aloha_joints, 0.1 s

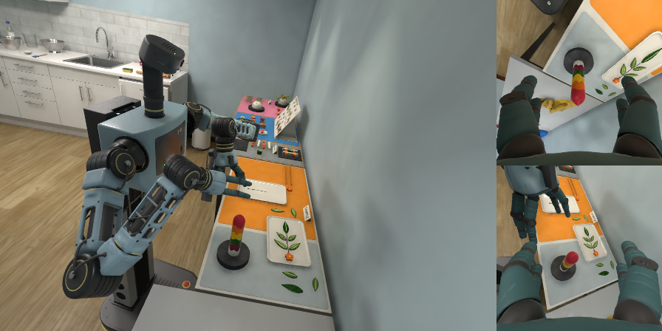R joints 27 50 -2 142 92 -82 62, 371 -107 358, 32 74 -59, 93 -13 34, 112, tips 19 -66 131, 19 66 131, -19 66 131, -19 -66 131. L joints 74 33 -64 138 76 -101 -35, 331 28 265, 25 -23 -94, 68 74 0, 112, tips 19 66 131, 19 -66 131, -19 -66 131, -19 66 131. Torso joints 750. Base. Camera 537 -728 827, -16 85 -51, 95 27 15
[1.287, 0.567, -1.116, 2.408, 1.320, -1.757, -0.604, 1.00, 0.019, 0.066, 0.131, 0.019, -0.066, 0.131, -0.019, -0.066, 0.131, -0.019, 0.066, 0.131, 0.473, 0.871, -0.035, 2.483, 1.614, -1.438, 1.087, 1.00, 0.019, -0.066, 0.131, 0.019, 0.066, 0.131, -0.019, 0.066, 0.131, -0.019, -0.066, 0.131, 0.750, 0.000, 0.000, 0.000]

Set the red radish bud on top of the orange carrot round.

done
